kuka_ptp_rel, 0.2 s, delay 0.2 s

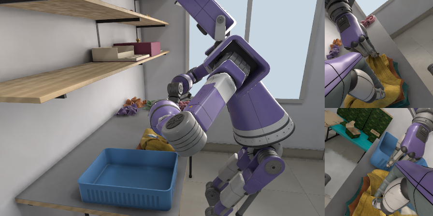R joints 72 56 -79 133 64 -51 -13, 295 -56 108, 0 0 -100, 6 100 0, 0, tips 16 39 123, 16 55 124, 7 45 63, -10 43 56. L joints 67 58 -72 133 68 -53 -18, 304 72 112, 0 -1 -100, -8 100 -1, 0, tips 14 -41 125, 17 -53 126, 6 -44 72, -10 -41 63. Torso joints 453. Base. Camera 145 946 569, 19 -93 -32, -98 -19 -3

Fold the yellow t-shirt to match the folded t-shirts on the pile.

L: PTP_REL {A1 -0.31, A2 -0.35, A3 -0.19, A4 -0.19, A5 -0.61, A6 0.11, A7 0.18}
L: SET_thumb({thumb_x 0.0, thumb_y 11.8, thumb_z 0.9})
L: SET_index({index_x -1.6, index_y -11.5, index_z 0.9})
L: SET_middle({middle_x 0.0, middle_y 0.0, middle_z 2.9})
L: SET_ring({ring_x 0.0, ring_y 0.5, ring_z 3.6})
